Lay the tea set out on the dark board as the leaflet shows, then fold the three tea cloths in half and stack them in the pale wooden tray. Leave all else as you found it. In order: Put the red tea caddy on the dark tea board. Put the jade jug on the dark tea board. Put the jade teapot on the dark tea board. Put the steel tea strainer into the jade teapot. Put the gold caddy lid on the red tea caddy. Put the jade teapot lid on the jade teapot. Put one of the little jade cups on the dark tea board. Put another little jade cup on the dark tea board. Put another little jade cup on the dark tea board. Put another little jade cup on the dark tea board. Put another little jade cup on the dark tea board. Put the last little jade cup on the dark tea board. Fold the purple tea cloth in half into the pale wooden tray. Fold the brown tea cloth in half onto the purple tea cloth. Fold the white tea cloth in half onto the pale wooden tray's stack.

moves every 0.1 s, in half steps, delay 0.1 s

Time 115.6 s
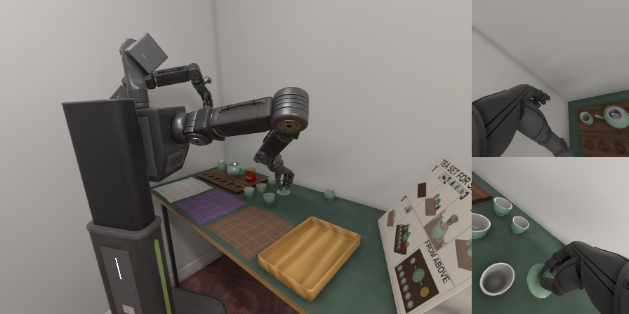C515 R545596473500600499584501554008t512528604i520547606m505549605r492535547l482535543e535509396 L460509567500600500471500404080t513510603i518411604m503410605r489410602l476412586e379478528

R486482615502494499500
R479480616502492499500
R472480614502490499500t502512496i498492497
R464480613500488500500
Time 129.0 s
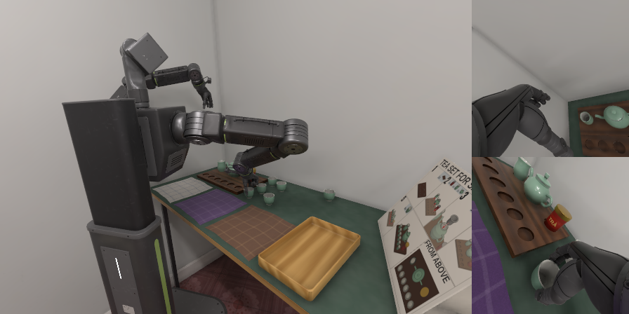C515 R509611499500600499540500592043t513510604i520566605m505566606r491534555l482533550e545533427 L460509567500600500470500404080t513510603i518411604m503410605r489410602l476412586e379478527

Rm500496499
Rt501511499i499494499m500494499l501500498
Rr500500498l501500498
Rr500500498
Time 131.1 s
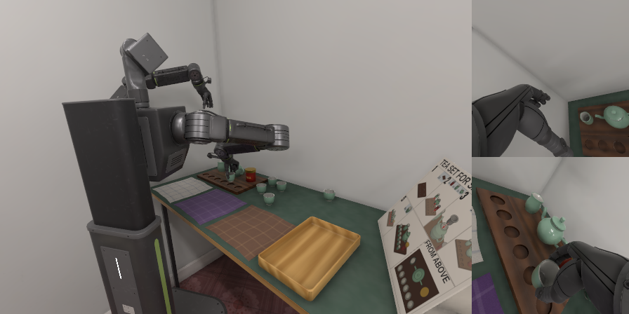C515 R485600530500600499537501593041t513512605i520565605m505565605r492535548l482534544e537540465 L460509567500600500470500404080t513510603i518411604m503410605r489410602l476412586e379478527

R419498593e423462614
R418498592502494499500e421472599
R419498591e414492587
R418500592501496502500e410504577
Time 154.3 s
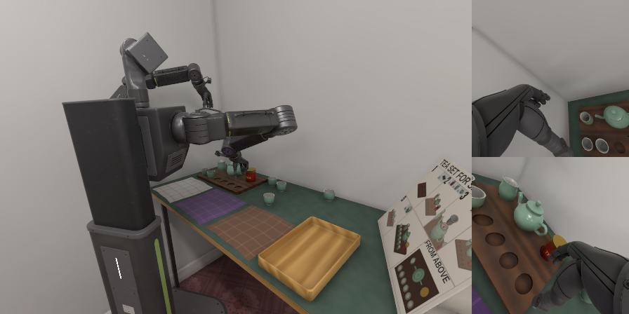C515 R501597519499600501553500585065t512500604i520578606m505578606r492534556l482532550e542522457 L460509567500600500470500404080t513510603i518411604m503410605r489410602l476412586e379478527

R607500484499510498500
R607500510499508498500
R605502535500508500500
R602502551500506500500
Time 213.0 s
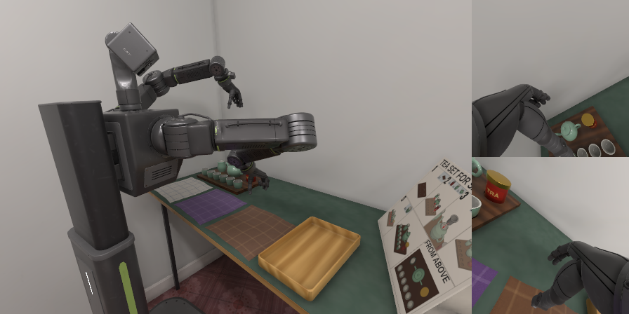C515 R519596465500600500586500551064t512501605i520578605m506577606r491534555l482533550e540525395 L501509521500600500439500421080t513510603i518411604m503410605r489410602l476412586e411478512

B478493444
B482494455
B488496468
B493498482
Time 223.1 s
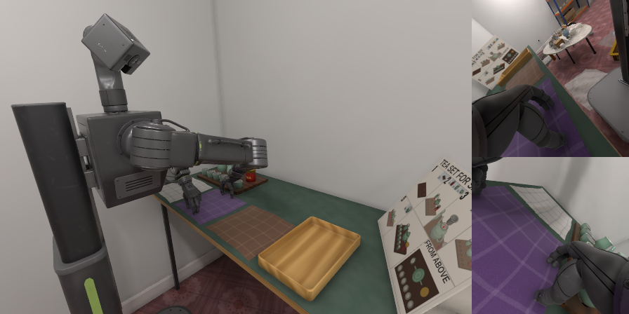C515 R482616503500600501434500575050t512508605i520570605m505570605r492534556l482533550e511543419 L444616470500600500434500575050t513492604i520430605m505430605r492466555l482467550e380535528

L499506498
Lt500499500
L499504498
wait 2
Rt500504500i500495500m500495500 Lt500495500i500505500m500505500
R500506497
R500504497i500495500
Ri500495500m500495500 Lt500495500i500505500m500505500
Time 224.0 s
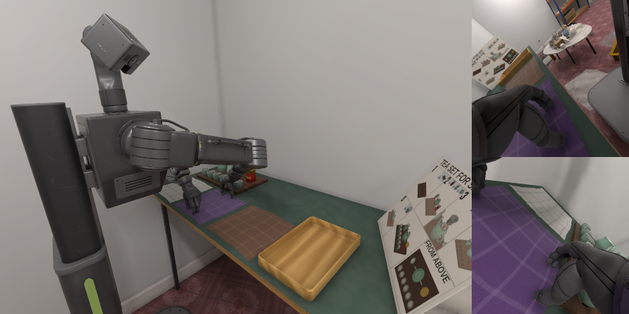C515 R482616503500600501434500575048t513508605i520568605m505570605r492534556l482533550e511543419 L444616470501600500434500575047t513491605i520431605m505432605r492466555l482467550e380535528

Ri500495500m500495500 Lt500495500m500505500
Rt500500499i500495500m500495500 Lm500505500
Rt500499500i500494500m500495500 Lt500495500m500505500
R500506497t500499500m500495500 Lm500505500
Ri500494500m500495500 Lt500495500i500505500m500505500
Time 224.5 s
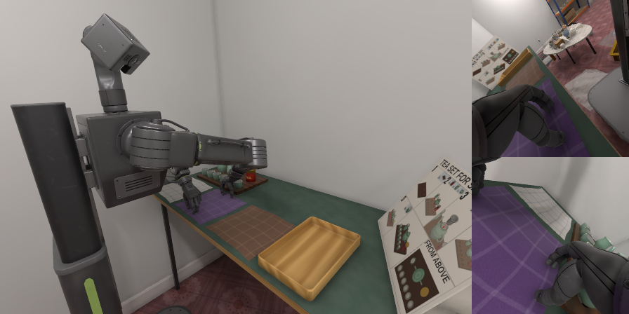C515 R482616503500600501434499575045t512508604i520564606m506566605r492534556l482533550e511544419 L444616470501600500434500575042t512489605i520432606m505436605r492466555l482467550e380535528

Ri499493500m500495500 Lt500495500i500505500m500506500
Rm500494500 Lt500495500i500505500m500501500
R502506493i499497499m500494500 Lt500495500i500505500
Rm500494500 Lt500495500i500506500
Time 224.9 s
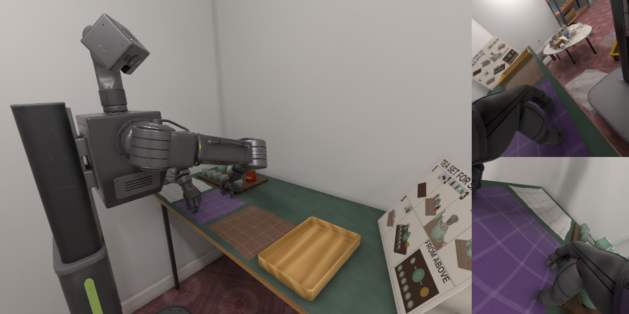C515 R482616503500600501434499575043t513507605i520563606m506562606r492534556l482533550e511544419 L444616470501600500434500575037t512486605i520435606m505437606r492466555l482467550e380535528

Rm500494500 Lt500494500
Rt500505500i500497500m500497499 L499504498i500502499
Rt501517498i500493499m499491497r500500498l501500498 Lt500493499
Rt502529494i499487497m499485495 Lt500493499
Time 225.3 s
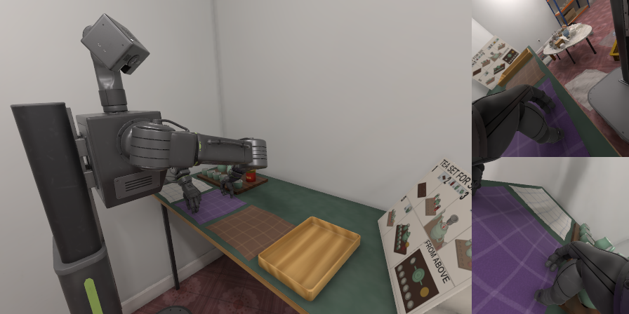C515 R482616503500600501434499575037t512510604i520560605m506559605r492534555l482533550e511544419 L444616470500600500434500575035t512484605i520436605m505436606r492466555l482467550e380535528

Rt503532492i498485496m499484495r500500497 Lt500496499
Rt502525492i498485496m500488496l501500498 Lt501488497i499505499m500506498r500500499l500500499
Rt501513495i499488497m500491498r500500498 Lt502478493i499510498m500511496r500500497l500500498
R500502497i499490497m500492498r500500498l500500498 L499502498t503472489i498514497m499515495l501500498
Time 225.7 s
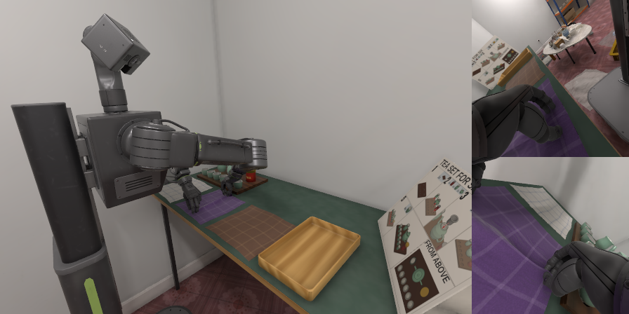C515 R482617503500600501434500575000t515537599i518548603m505545601r492534553l483533548e511544419 L444616470500600500434500575025t512477603i520439604m505439605r492466555l482467550e380535528

Rt501511496i499489497m499491498r500500498l500500498 L499502498i499512497m499512496l501500498
R500504497t501512495i499488497m499491497r500500498 Lt502489496i499509498m500508498r500500498l501500498
Rt501514494i499487496m499490496r500500498l500500498 L500502497t501493498i500507499m500506499r500500498
Rt500516493i498486495m499489495r500500498 L500502497t501492497i499508498m500507498r500500498l500500498
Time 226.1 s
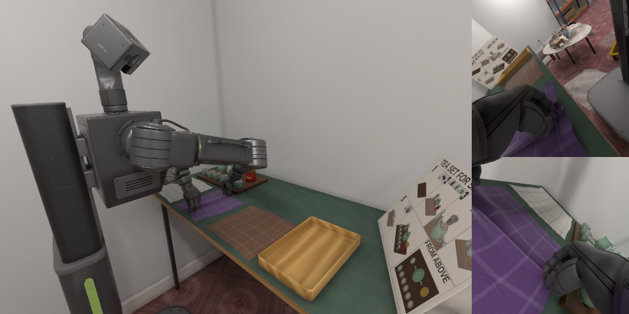C515 R483616503500600501434499575000t516535601i520545604m505541603r492534550l482533545e511544419 L444616470500600500434500575000t514458598i519448603m505450602r492466552l482467547e380535528

Rt500517492i497486495m499489495r500501498l500501498 L500504497t501490496i499509498m500508498r500500498l500500498
Lt501489495i499510497m500508497r500500498
Rt500519491i494487495m499489494 Lm500509497r500500498l500499498
Rm499489494r500501499l500501499 Lt501487494i499511496m499509496r500499498
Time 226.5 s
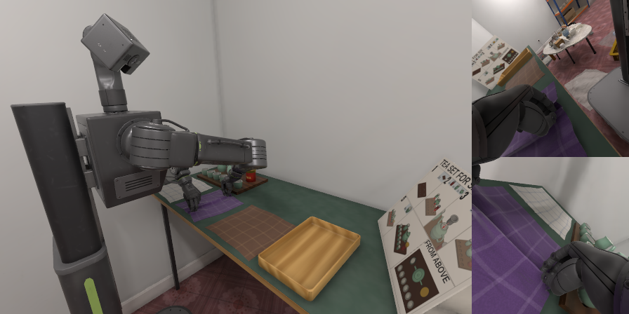C515 R482616503500600501434499575000t516535601i523542604m505539603r492534548l482534543e510544419 L444616470500600500434500575000t515458599i519449604m505451603r492467549l482466545e380535528

Rt500520491m499489494 Lm499509496
Rt500521490i493488495m499488494 Lm499509496l500499499
Rm499488493r499501499 Li498512496m500509496r500499499
R501506494t500522489 L499504498
Rt500524489i493487494m498487492 Lt501487493
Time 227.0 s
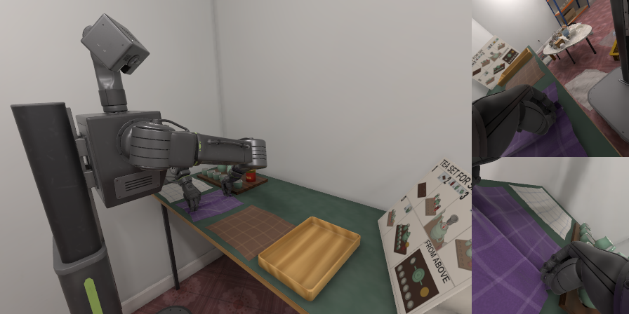C515 R482616503500600501434499575000t516534602i523541605m505538604r491536547l482535543e510544419 L444616470500600500434500575000t514457599i519449604m505453603r492465547l482465543e380535528

Li499513495r499499499
R502504496i493486493 Lt502486493m500509496
Rt501524488i494484493 L499504498
R503506497
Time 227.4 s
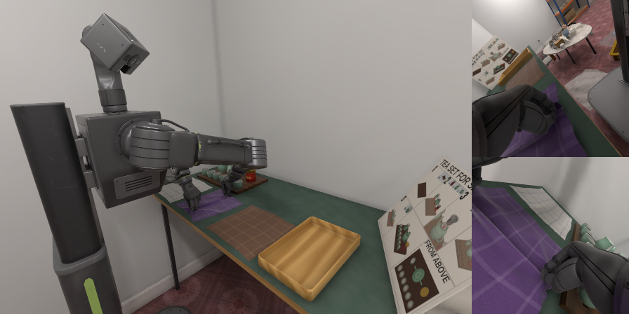C515 R482616503500600501434500575000t516535603i521543606m505538605r491536547l482535542e511543419 L444616470501600500434500575000t515457599i520449604m505453603r491464547l482465543e380535528

Ri494483492 Li497514495
R502504496t501525487 Lt501486492m499510495
Ri494484492
R503504497 Lt501485492
hold
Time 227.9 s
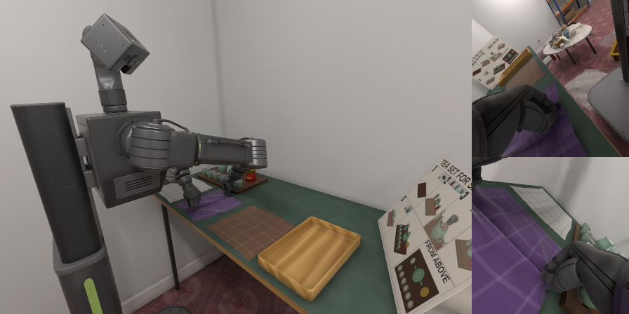C515 R482616503500600501434500575000t516535603i521542606m505538605r491536547l482535542e511543419 L444616470500600500434500575000t515457600i520449605m506454604r491464547l482465543e380535528

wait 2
L499504498i498515494
R503506497 Lm498510494
hold
L496504498
R502504496
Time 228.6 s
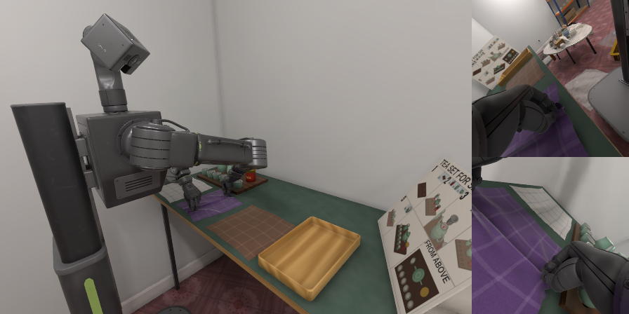C515 R482616503500600501434500575000t516535603i521542606m505538605r491536547l482535542e511543419 L444616470501600500434500575000t515456600i521449605m504454603r491464547l482465543e380535528

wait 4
R503500497 L496502498
R503496497 L496496498
R503490497 L497490497
R500482497 L497482497
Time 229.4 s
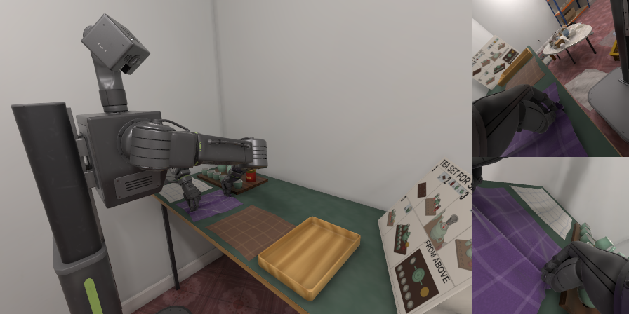C515 R482616502500600500434500575000t516535603i521542606m505538605r491536547l482535542e511543419 L444616470500600500434500575000t514456600i521449605m503454603r491464547l482465543e380535528

R500472497 L499472496m501510495
R499466498 L499468496
R499462498 L499466496
R500462497500498500500 L500464497t502485492
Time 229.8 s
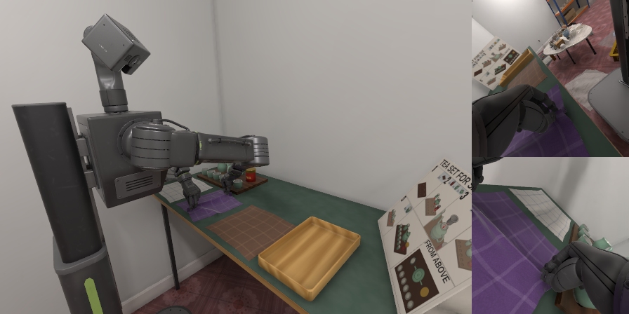C515 R482612502500600500434500575000t516535603i521542606m505538605r491536547l482535542e512541419 L444612470500600500434500575000t514456600i522450605m505454604r491464547l482465543e378533528

R502462499 L500464497500500503500
R500464497 L500464497
R500466497 L499468496i496514495m499511494
R500468497500500500500 L499472496t502485491
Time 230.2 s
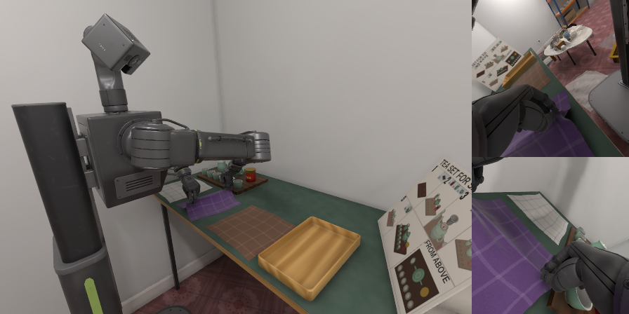C515 R482607502500600500434500575000t516535603i521543606m505538605r491536547l482535542e513538418 L444606470499600500434499575000t514456600i522451605m505454604r491464547l482465543e377530529

R502476499 L499478496t502484491m499512494
R502482499 L500484497
Li496514494
Lt502483490i495514494m498512493
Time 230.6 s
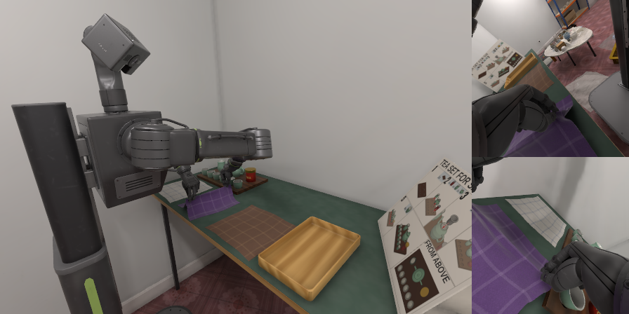C515 R482603502500600500434500575000t516535603i521543606m505538605r491536547l482535542e514535418 L444602470499600500434499575000t514456600i522451605m506454605r491464547l482465543e376528529

hold
R499496498 Li496515494
hold
hold
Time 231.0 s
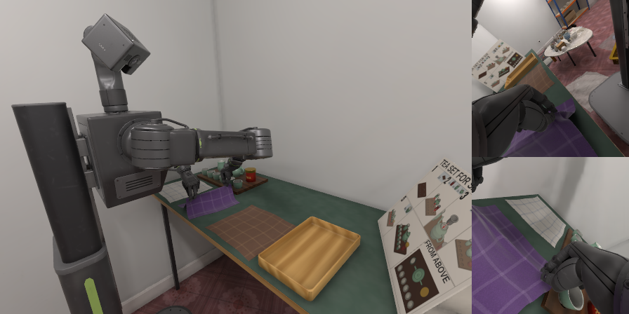C515 R483602502500600500434500575000t516535603i521543606m505538605r491536547l482535542e514535418 L444602470499600500434499575000t512456600i519451606m502454605r491464547l482465543e376528529

hold
R500494497e500492500 L500494497
R500486497 L500486497
R500476497 L500476497
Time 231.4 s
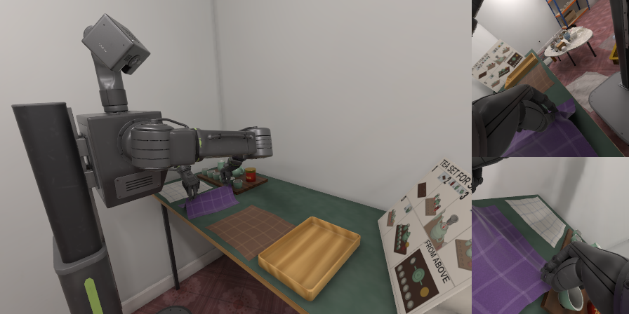C515 R482601503500600500434500575000t516535603i521543606m505538605r491536547l482535542e514535418 L444601470499600500434499575000t512456600i520452606m502454605r491464547l482465543e376527529

R499466498 L499466496
R499456498 L499456496
R500448500 L500448497
R502444499 L502444496500500497500
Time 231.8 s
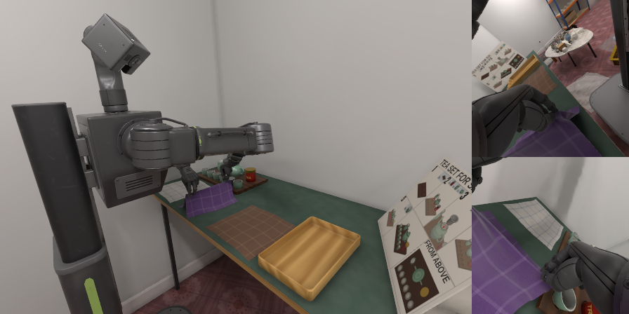C515 R482595503500600500434500575000t516535603i521543606m505538605r491536547l482535542e515530417 L444594470499600500434499575000t512456600i521452606m502454605r491464547l482465543e374524528

R506442498e505466496 L505444496e492468496
R510442497 L511444491
R516444494 L518446490
R526448491 L527450488
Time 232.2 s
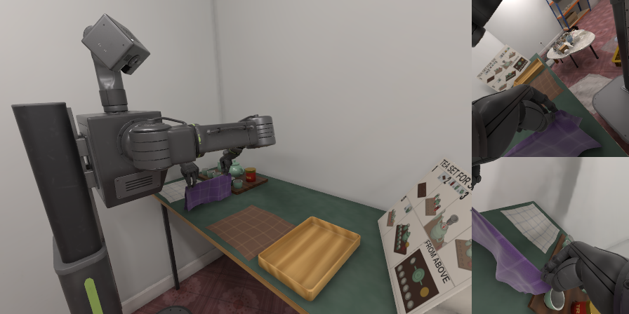C515 R483586503500600500434500575000t516535603i521543606m505538605r491536547l482535542e516526417 L445586470500600500434500575000t512456600i521452606m502454605r491464547l482465543e373521528

R532454489 L533454486
R534460488 L534462488
R531466490 L529468489
R524474491 L524476491
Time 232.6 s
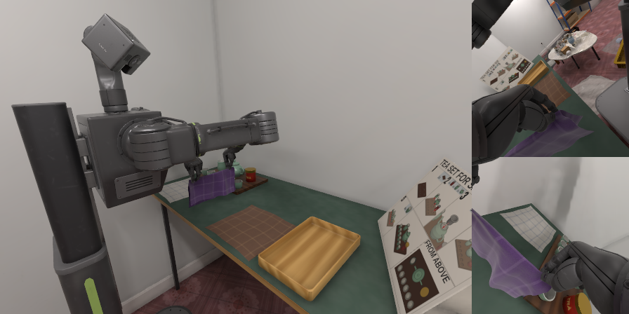C515 R488579501500600500434500575000t516535603i521543606m505538605r491536547l482535542e518522414 L450579468500600500434500575000t512456600i521452606m502454605r491464547l482465543e378516529

R518482493 L516482492
R509488495
L505494496
hold
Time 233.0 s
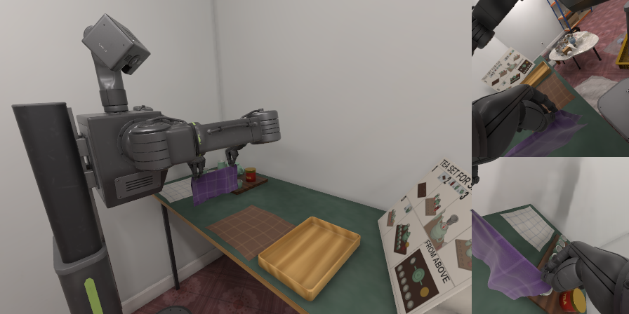C515 R491576500500600500434500575000t516535603i521543606m505538605r491536547l482535542e519521412 L453576467500600500434500575000t512456600i521452606m502454605r491464547l482465543e382515529

hold
hold
hold
hold
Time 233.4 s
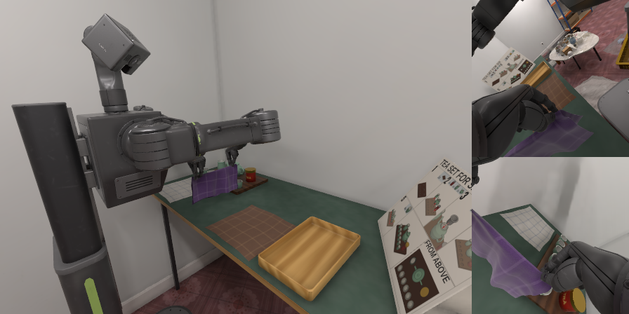C515 R491576500500600500434500575000t516535603i521543606m505538605r491536547l482535542e519521412 L453576467500600500434500575000t512456600i521452606m502454605r491464547l482465543e382514529

hold
hold
hold
hold
